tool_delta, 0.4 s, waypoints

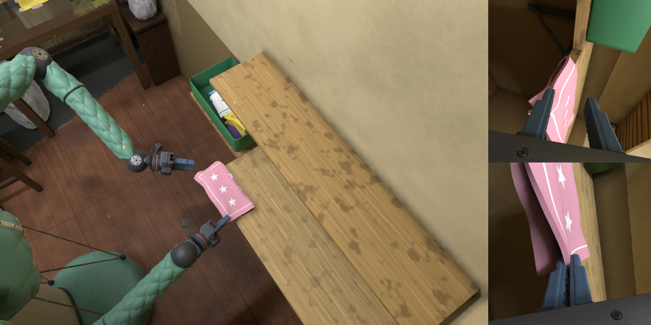R -88 1274 379, 65 31 69, 21 -95 23, 3. L -235 1270 602, 96 26 3, 26 -96 1, 37. Base. Camera 2079, -2 90 43, 100 2 0

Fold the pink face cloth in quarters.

R500500500500500500502 L511493511491518497513 B500500500
